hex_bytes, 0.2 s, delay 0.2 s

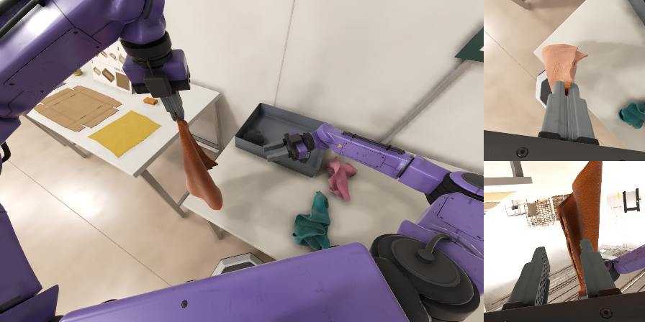R 97 466 368, -96 21 -19, 19 0 -98, 36. L -148 241 308, -2 100 10, 99 0 16, 3. Base. Head -11 54. Camera 1489, 0 81 58, 100 0 0

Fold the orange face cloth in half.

8008008008008008009CA7F37FA84E7FA7F4826FD9800800800800800
